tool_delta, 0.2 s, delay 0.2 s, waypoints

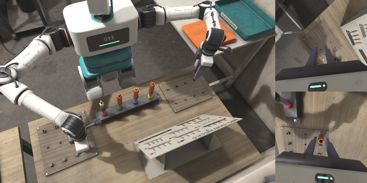R -208 924 258, 0 100 0, 35 0 -94, 40. L 340 823 620, 0 100 0, -13 0 -99, 29. Base. Camera 991, 3 85 52, 100 -3 0

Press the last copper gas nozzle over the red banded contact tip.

R500500523500500500500 L500500500500500500500 B500500500
